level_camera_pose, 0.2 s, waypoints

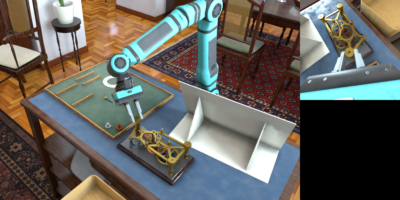R -32 712 802, 35 72 -60, -86 0 -51, 26. Base. Camera 820, 2 61 79, 100 -3 0
R492678450535572440414500449026 B500500500

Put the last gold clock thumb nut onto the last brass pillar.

R492680451535572440414500449000
